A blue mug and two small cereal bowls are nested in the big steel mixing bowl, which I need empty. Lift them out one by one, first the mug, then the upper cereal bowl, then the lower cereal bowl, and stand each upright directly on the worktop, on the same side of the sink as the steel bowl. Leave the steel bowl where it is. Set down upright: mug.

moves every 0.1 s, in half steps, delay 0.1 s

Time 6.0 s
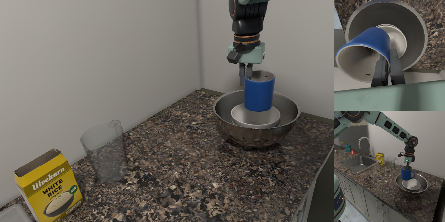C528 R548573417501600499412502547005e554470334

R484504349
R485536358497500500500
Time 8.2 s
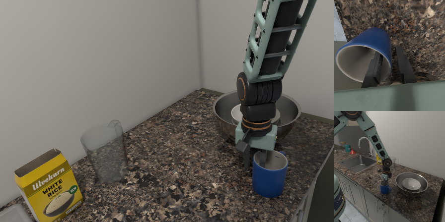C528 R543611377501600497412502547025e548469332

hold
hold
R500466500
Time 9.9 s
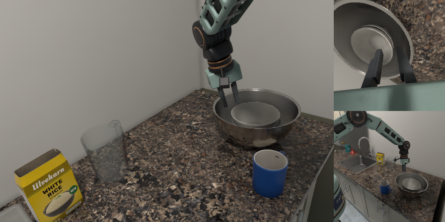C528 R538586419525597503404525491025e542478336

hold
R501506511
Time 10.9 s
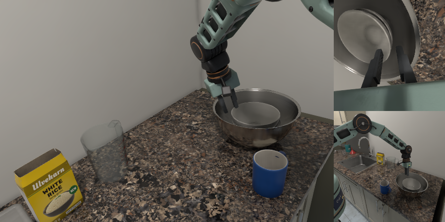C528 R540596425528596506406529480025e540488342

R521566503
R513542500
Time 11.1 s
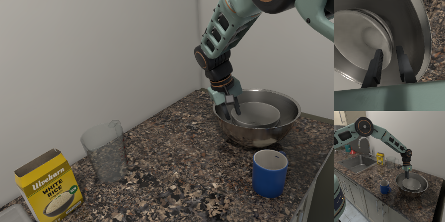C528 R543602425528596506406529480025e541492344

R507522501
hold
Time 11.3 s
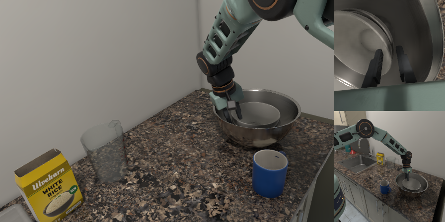C528 R544605426528596506406529480025e541495345

R500502500500500500475
hold
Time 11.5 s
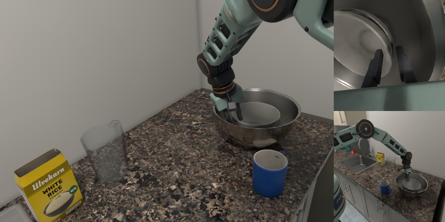C528 R544606426528596506406529480025e541495345

R500500500
hold
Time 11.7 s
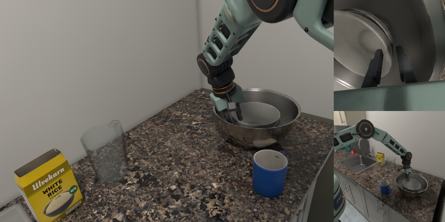C528 R544606426528596506406529480025e541496345

hold
hold
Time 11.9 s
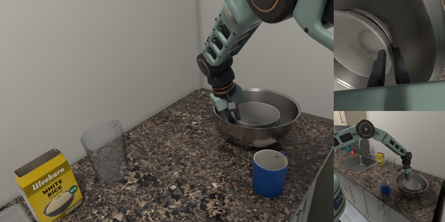C528 R544606426528596506406529480004e541496345

hold
hold
hold
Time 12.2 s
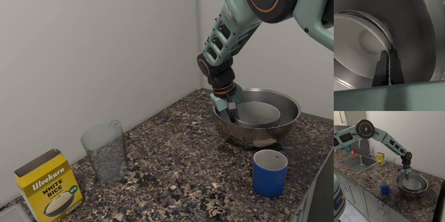C528 R544606426529596506406529481003e541496345

hold
R498484499
R498466499500500500500
R500440500501500498500
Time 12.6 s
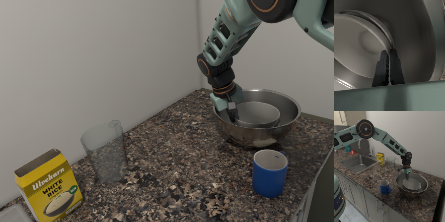C528 R544606426528596506406529480003e541496345

R503420500
R503410500501500496500
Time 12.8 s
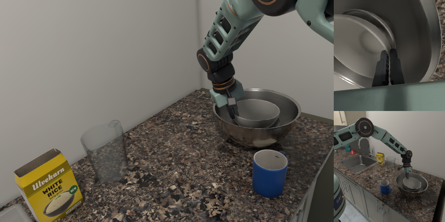C528 R544601426528596506406529480003e542493344

R501414498501500496500
R501436498
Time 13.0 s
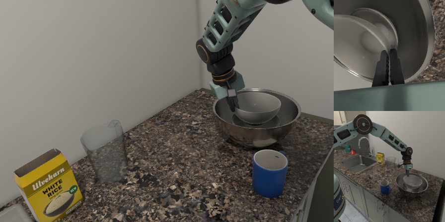C528 R544595426529596506406530481003e542489343

hold
hold
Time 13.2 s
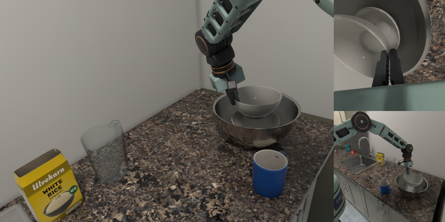C528 R544590426529595506407530481003e542486341

hold
hold
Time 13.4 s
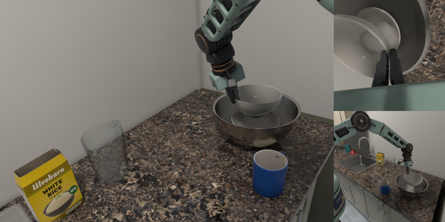C528 R544589426530595506407530481003e542485341

R479466497501492498500
R456440496501484498500
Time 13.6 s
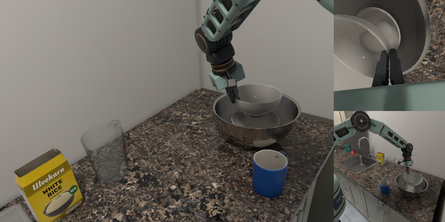C528 R544589426530595506407530481003e542485341

R421418491501476498500
R397416485503474497500
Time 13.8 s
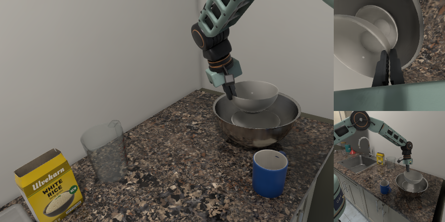C528 R540584426529595508408530476003e542484340

R375428483503474497500
R364446484501474498500
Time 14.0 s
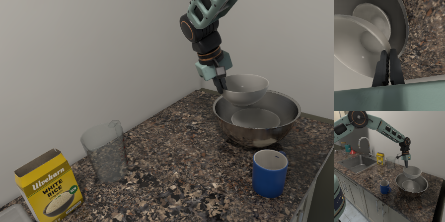C528 R532578424529595511410531470003e539481337

R357470480501474498500
R355492482500474500500
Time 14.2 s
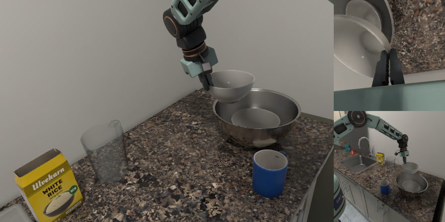C528 R521574423528595513412531464003e535480334

R361526481501472498500
R368558482501472498500
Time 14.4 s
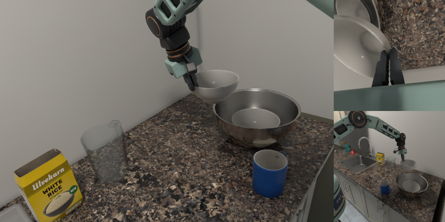C528 R510573422527595514415531458003e531481333

R385588484503472500500
R408612487502474501500
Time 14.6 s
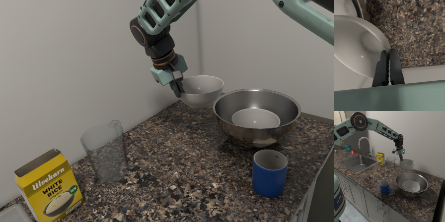C528 R500578421526595517418531451003e526485333

R434628494502474501500
R454638495502474501500
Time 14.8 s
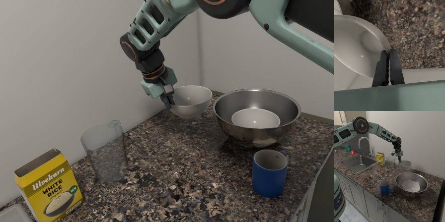C528 R493587420525595519422531446003e522490333

R471632497503478500500
R484620497503484500500
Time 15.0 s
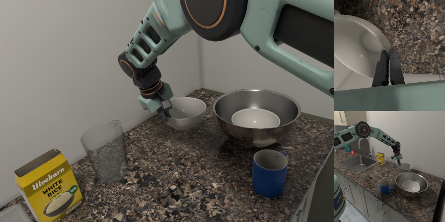C528 R489598420523595520426530440003e520497335

R496590499
R500560500
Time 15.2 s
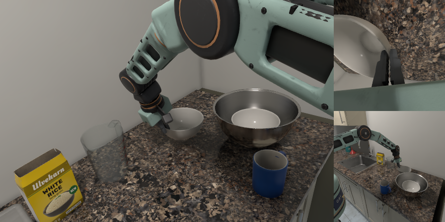C528 R488607419522595522428531437003e518502336

R500532500
R501512498
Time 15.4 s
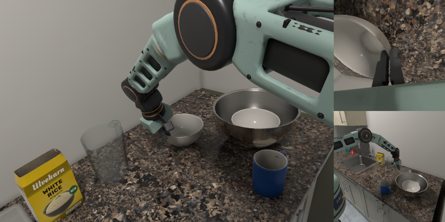C528 R488612419521595522429531437003e518506337

hold
hold
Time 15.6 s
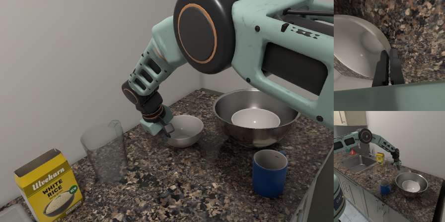C528 R488613419521595522429531437003e517507337

hold
hold
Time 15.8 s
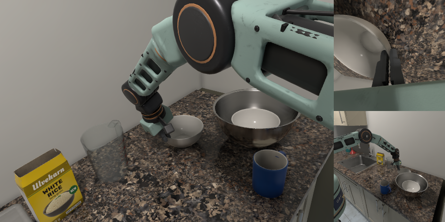C528 R488613420522595522429531437003e517507337

hold
R501500498500500500510
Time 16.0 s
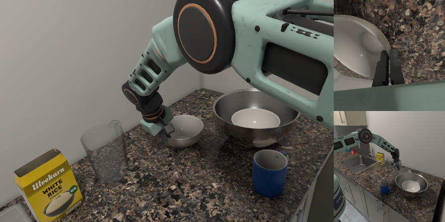C528 R488613419521595522429531437003e517507337

R502500501500500500507
R500500503
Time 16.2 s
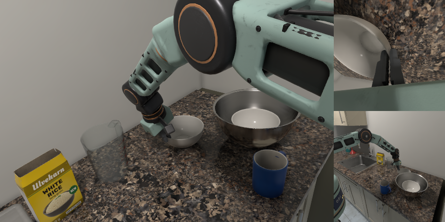C528 R488613419521595522429531437003e517507336

hold
hold
